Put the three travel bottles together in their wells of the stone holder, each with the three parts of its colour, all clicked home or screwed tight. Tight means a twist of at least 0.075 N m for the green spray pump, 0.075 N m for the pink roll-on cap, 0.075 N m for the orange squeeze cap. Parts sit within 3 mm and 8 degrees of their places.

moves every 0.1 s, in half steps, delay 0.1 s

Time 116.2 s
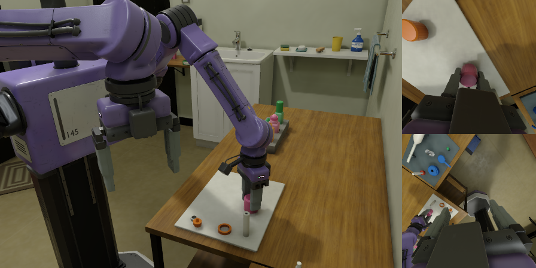C525 R474571358500600500411500455094e392522374 L530643433500600500531500405039e483527465

L517444561500470500500
L530440595500452500500
L537442622502440501500
L543448638502430501500
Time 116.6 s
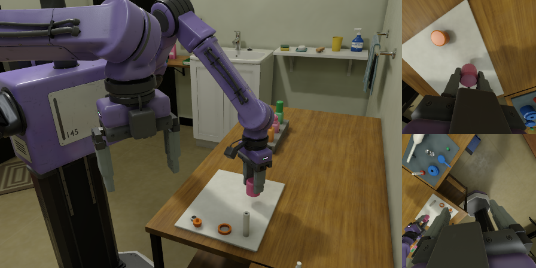C525 R474571358500600500411500455094e392522374 L533634443500600500548500412039e481520470

L546454646502426501500
L546460649502424501500
L545464650502424501500
L547466652501424498500
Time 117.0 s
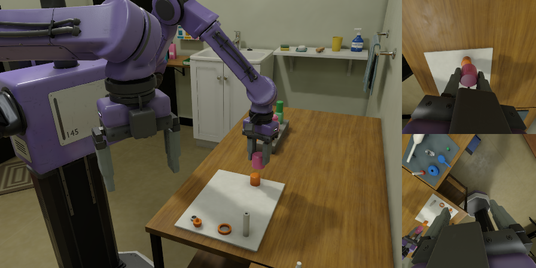C525 R474571358500600500411500455094e392522374 L541626467499600500579500439039e482514479

L547468652501422498500
L547470652503422499500
L547472652502422501500
L549474653502422501500
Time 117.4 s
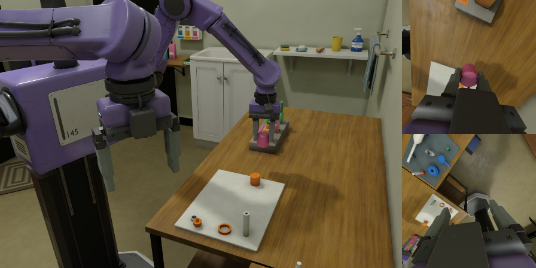C525 R474571358500600500411500455094e392522374 L549621495499600499599500485039e486512489

L548476654503424499500
L548478654503424499500
L548478654503424499500
L549478653501422498500
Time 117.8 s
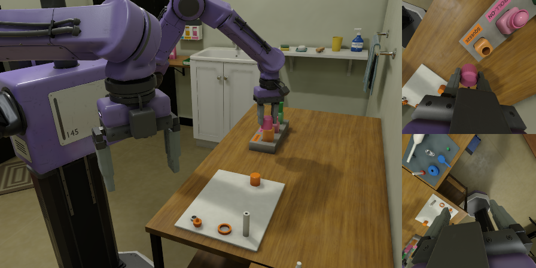C525 R474571358500600500411500455094e392522374 L557617520499600499596501528039e493514497

L547480652503424499500
L542484640503430499500
L538488623503438499500
L529492592501454498500
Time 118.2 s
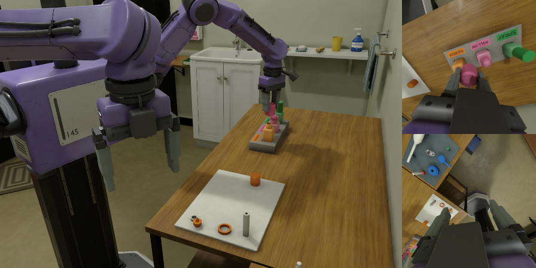C525 R474571359500600500411500455094e392522374 L564614543499600500576501564039e501519506

L519496562501468498500
L511498532
L505500515
hold
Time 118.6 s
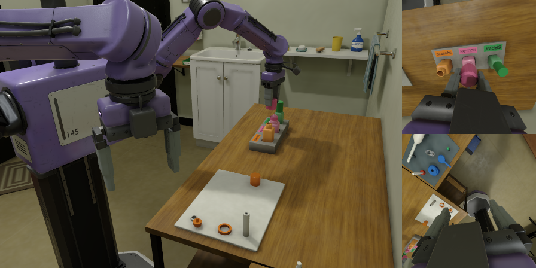C525 R474571359500600500411500455094e392522374 L567614551500600500567500574039e504521510

hold
hold
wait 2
L508508491
L516518484
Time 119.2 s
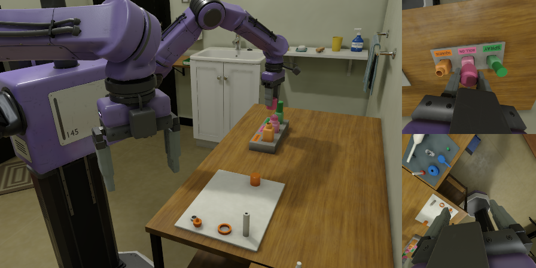C525 R474571358500600500411500455094e392522374 L567614552500600500567500574039e504521510

L517526482
L513530487
L507530492500498500500
L504530498
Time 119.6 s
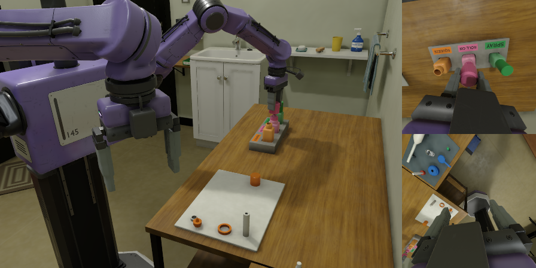C525 R474571358500600500411500455094e392522374 L570619549500600500567500575039e507524510

L500530500
L500532500
L500534500
L500532500500506500500
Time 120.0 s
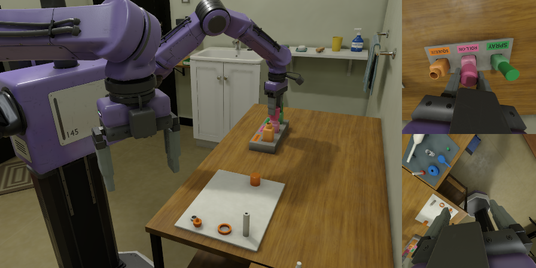C525 R474571358500600500411500455094e392522374 L570623549500600500566500575039e508526510

L500522500500530500500e507510504
L500512500500560500500
L498504499500598500500
L498502499500626500500
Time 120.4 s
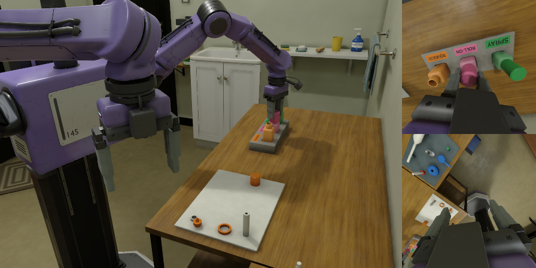C525 R474571358500600500411500455094e392522374 L570626549500600500580500560039e509528511

L500502500499644502500
L500502500499650502500
L499504502499652502500
L500502500500652500500
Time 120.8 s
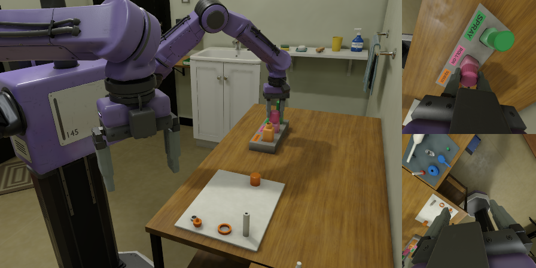C525 R474571358500600500411500455094e392522374 L570626549500600500599500485039e507525517

L500502500500654500500
L500502500499654502500
L500502500499652502500
L500502500499652502500e484502554
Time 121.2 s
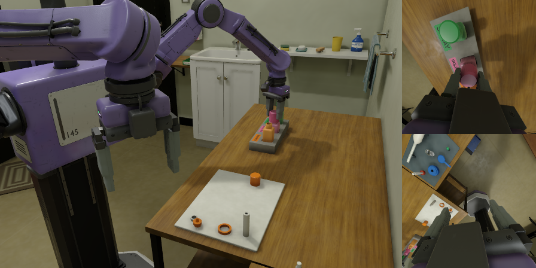C525 R474571358500600500411500455094e392522374 L570627549500600500543501410039e504524529

L498502499500652500500e491502534
L498502499500652500500e496502519
L498502499500652500500e500500504
L500502500499652502500e503502499
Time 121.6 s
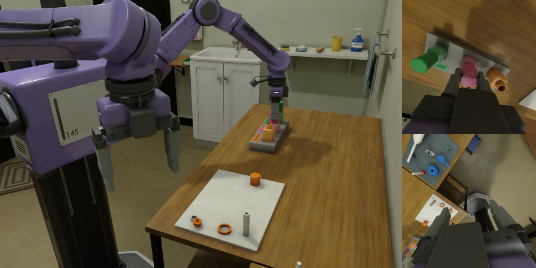C525 R474571359500600500411500455094e392522374 L570627549500600500469500405039e503524533

L500502500499654502500e502502501
L500502500499654502500e502502501
L498502499500654500500e501502503
L498502499500648500500e500500500
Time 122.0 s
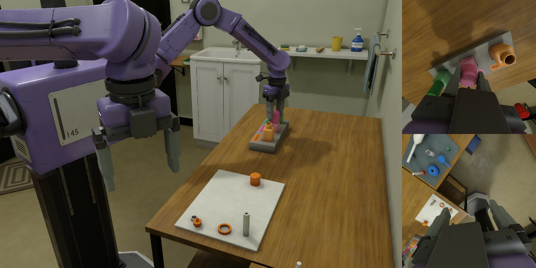C525 R474571359500600500411500455094e392522374 L570627549500600500407500463039e503524534

L498502499500628500500e500502504
L498502499500600500500e501500498
L500502500499564502500
L500502500499528502510
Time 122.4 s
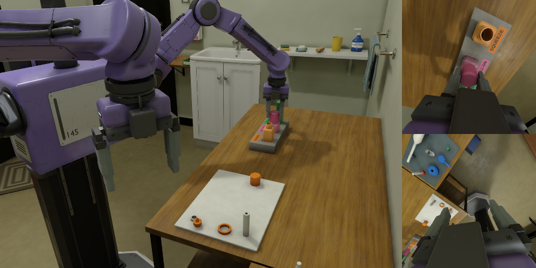C525 R474571359500600500411500455094e392522374 L570627549500600500406500535039e503524533

L500502500499484502500
L498502499500446500500
L500498500500408500500
L500498500500382500500e514500445
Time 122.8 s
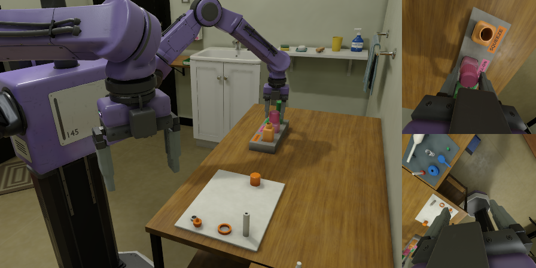C525 R474571359500600500411500455094e392522374 L570627549500600500402500522049e503524532

L500498500500364500500
L500500500500358500500
L500500500500358500500
L500500500500358500500
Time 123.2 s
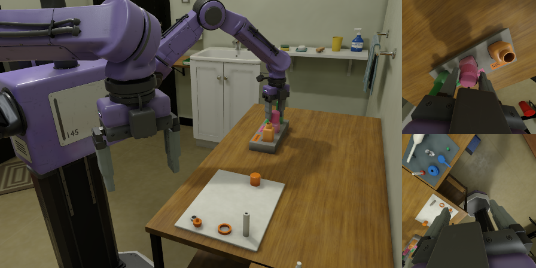C525 R474571358500600500411500455094e392522374 L570627549500600500414500449049e506524523

L500498500500358500500
L500498500500356500500
L500498500500356500500e514516450
L500500500500358500500
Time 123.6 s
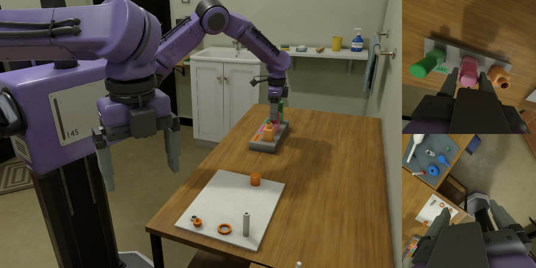C525 R474571358500600500411500455094e392522374 L570627549500600500488500401049e509527514

L500500500500358500500
L500500500500358500500
L500500500500356500500
L500500500500356500500e510522464
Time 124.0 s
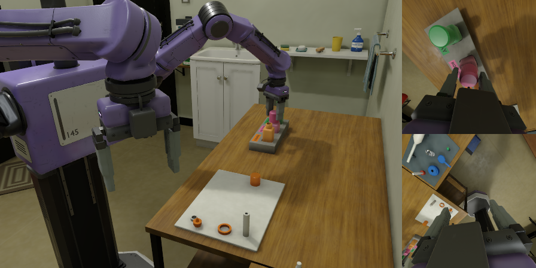C525 R474571358500600500411500455094e392522374 L570627549500600500556500417049e510529509

L500500500500356500500
L501498498500358500500
L500498500500358500500
L500500500500358500500e508520475
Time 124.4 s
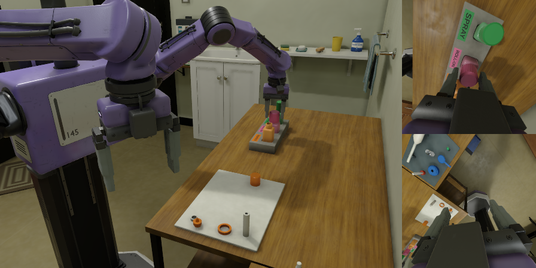C525 R474571358500600500411500455094e392522374 L570627549500600500599500484049e512532503

L499500502500356500500
L500500500500360500500
L500500500500378500500
L500498500500406500500
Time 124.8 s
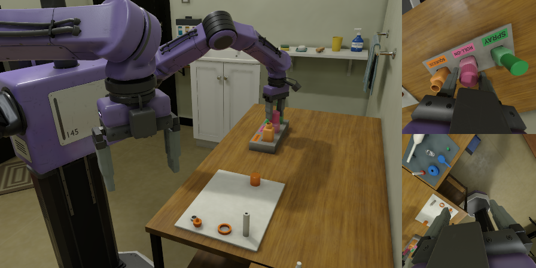C525 R474571358500600500411500455094e392522374 L570627549500600500574500567049e513535499

L500498500500442500500e502510489
hold
L498500499500490500500
hold
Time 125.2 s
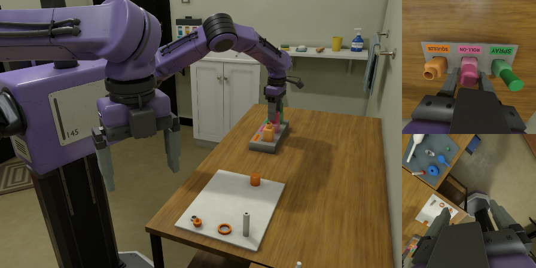C525 R474571358500600500411500455094e392522374 L570627549500600500555500583049e513537498

hold
hold
L500500500500528500486
L500500500500558500500
L500500500500594500500
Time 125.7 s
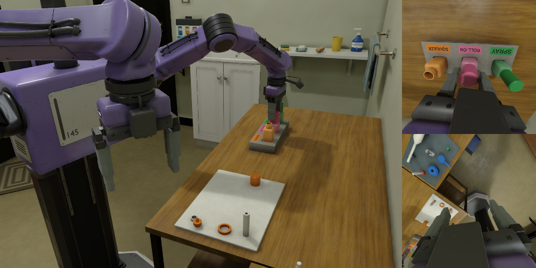C525 R474571358500600500411500455094e392522374 L570627549500600500560500580038e513536499

L500500500500618500500e496488514
L500500500500634500500
L500500500500642500496
L500500500500644500500e495484520
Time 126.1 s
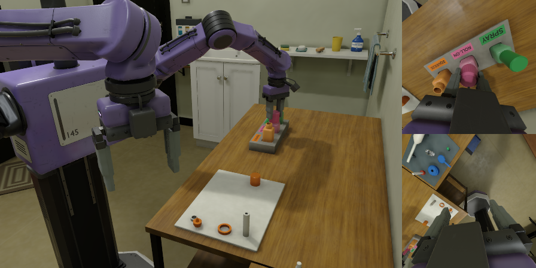C525 R474571359500600500411500455094e392522374 L570627549500600500593500536038e512534500

L500500500500644500500
L500500500500642500500
L498500499499642502500
L498500499499644502500e493482531
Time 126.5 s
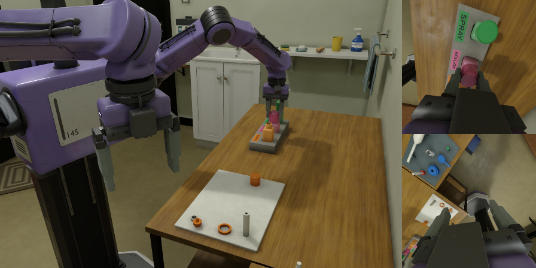C525 R474571358500600500411500455094e392522374 L570627549500600501585500447038e511531505

L498500499499644502500
L498500499499644502500
L498500499497642501500
L498500499497644501500e490484540
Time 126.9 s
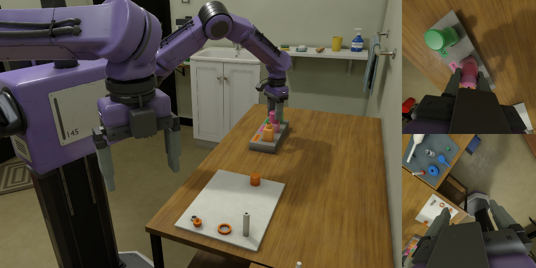C525 R474571359500600500411500455094e392522374 L570627549500600501530501404038e510528509

L498500499499644502500
L498500499499644502500
L498500499499642502500
L498500499499642502500
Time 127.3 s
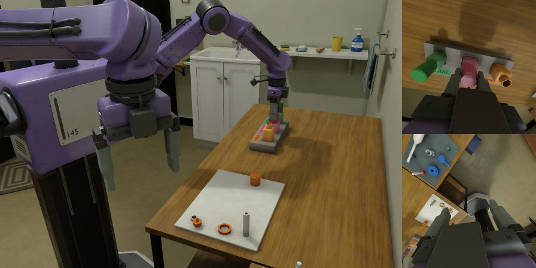C525 R474571359500600500411500455094e392522374 L570627549500600501450501413038e508526516

L498500499499644502500
L498500499497644501500
L498500499497640501500
L498500499499620502500e487500546
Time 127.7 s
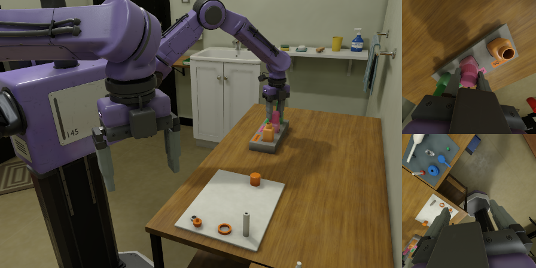C525 R474571358500600500411500455094e392522374 L570627549500600501403500477038e505524525

L498500499500594500500
L498500499500558500500
L498500499500524500511
L500500500500484500500
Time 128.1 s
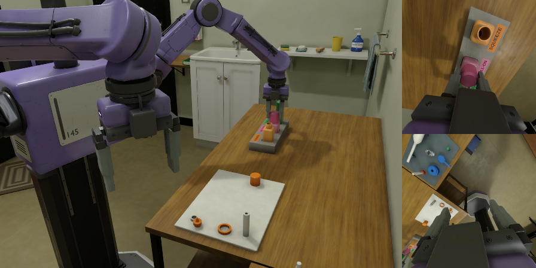C525 R474571358500600500411500455094e392522374 L570627549500600500407500537038e503524532

L500500500499446502500
L500500500500408500500
L500500500500380500500
L500500500500366500500
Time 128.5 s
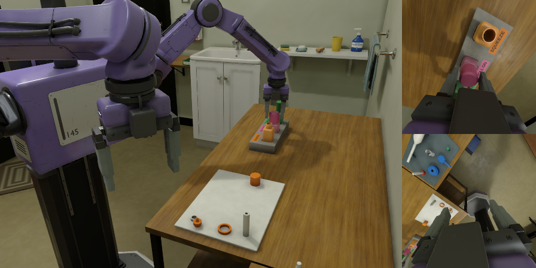C525 R474571359500600500411500455094e392522374 L570628549500600500400500506049e505524527

L500498500500360500500e517508440
L500498500500358500500
L500500500500356500500
L500500500500356500500
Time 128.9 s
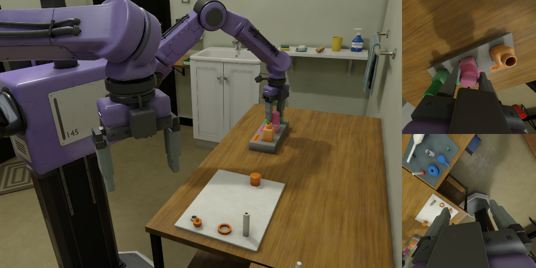C525 R474571359500600500411500455094e392522374 L570627549500600500419500441049e507525520

L500500500500358500500
L500500500500358500500
L500500500500358500500e512518456
L500500500500356500500
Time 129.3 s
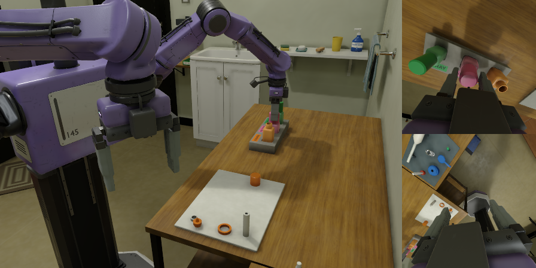C525 R474571358500600500411500455094e392522374 L570627549500600500498500400049e510528511

L500498500500356500500
L500500500500356500500
L500500500500358500500e509520466
L500500500500358500500
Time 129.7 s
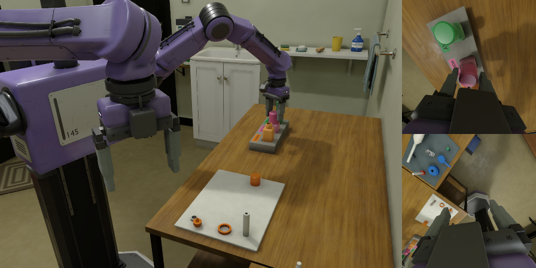C525 R474571358500600500411500455094e392522374 L570627549500600500572500431049e511531506

L500500500500358500500
L500500500500356500500
L498500499500356500500e505520475
L500500500500356500500
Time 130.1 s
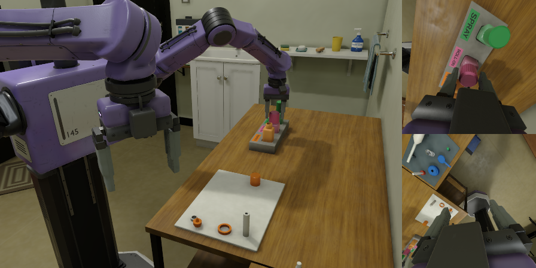C525 R474571358500600500411500455094e392521374 L570627549500600500600500494049e512533502

L500498500500360500500
L500500500500380500500
L500500500500406500500e504512486
L499500502500442500500
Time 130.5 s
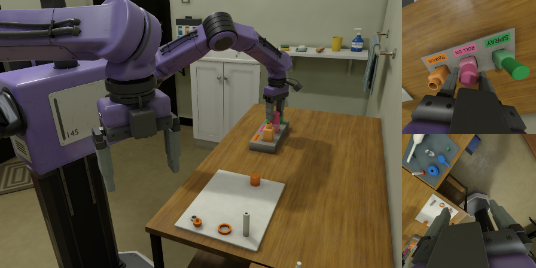C525 R474571358500600500411500455094e392522374 L570627549500600500574501567049e513536499

L500500500500474500486
L498500499500518500500
L500500500500556500500
L498500499500594500500
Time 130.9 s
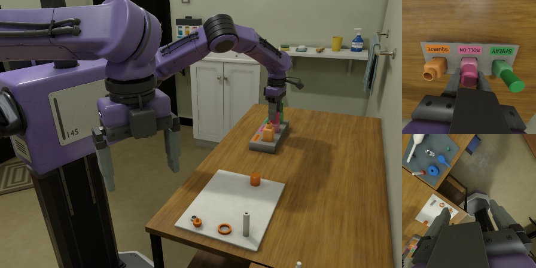C525 R474571358500600500411500455094e392522374 L570627549500600500558500582039e513537498

L498500499500620500495e496488511
L498500499500636500500
L500500500500644500500
L500500500500646500500
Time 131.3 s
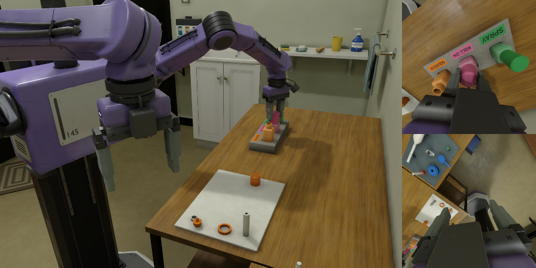C525 R474571358500600500411500455094e392522374 L570628549500600500597500525039e512534501

L500500500499646502500e495484525
L500500500499646502500
L498500499499646502500
L498500499500646500500e493482528
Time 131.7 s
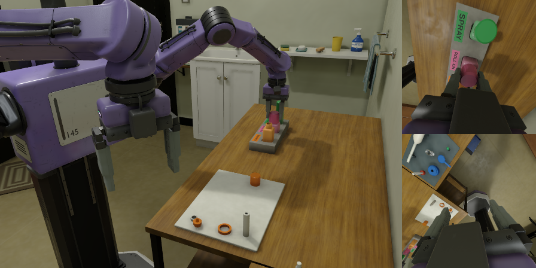C525 R474571359500600500411500455094e392522374 L570628549500600500589500454039e512532504

L498500499500646500500
L498500499500646500500
L498500499499646502500
L500500500499646502500e490484540
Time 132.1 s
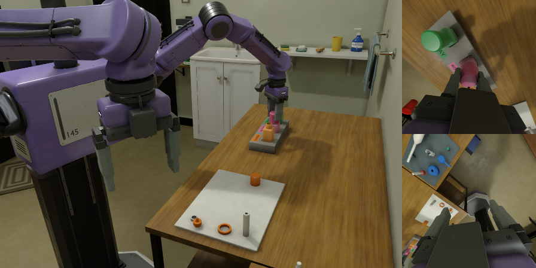C525 R474571358500600500411500455094e392522374 L570628549500600500516500401039e510528511

L500500500499646502500
L500500500500646500500
L498500499500646500500
L498500499500646500500
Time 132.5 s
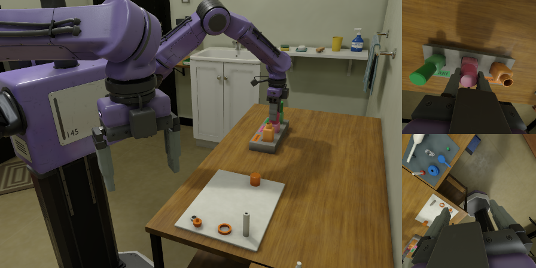C525 R474571358500600500411500455094e392522374 L570628549500600500446500416039e508526516

L498500499500642500500e485492549
L500500500499622502500
L500500500499596502500
L498500499497562501500
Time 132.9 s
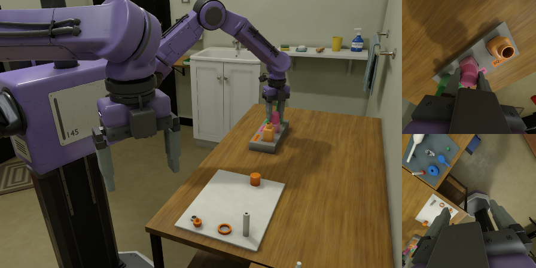C525 R474571359500600500411500455094e392522374 L570628549500600501401500486040e505524526

hold
L498500499500512500500
hold
hold
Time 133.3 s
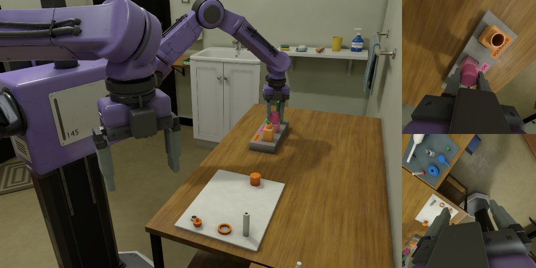C525 R474571359500600500411500455094e392522374 L570628549500600500400500505039e505524528

hold
L498500499500522500500
L498500499500542500500
L498500499500558500500
